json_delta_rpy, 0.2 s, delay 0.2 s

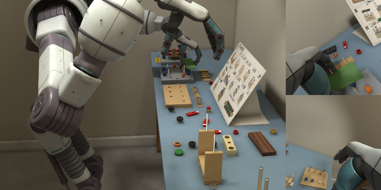R 469 -601 1353, 1 1 -100, 96 -26 1, 119, tips 21 -14 152, 30 130 154, 6 130 155. L 620 551 890, 0 1 -100, -100 -1 0, 51, tips 22 -21 153, 33 -93 154, 9 -92 154. Base. Camera 331 -1613 1696, 0 91 -42, 100 -2 -3

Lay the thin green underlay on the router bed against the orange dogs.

{"left": {"position": {"x": -18.7, "y": 1.6, "z": 1.0}, "grip": 0.31}}
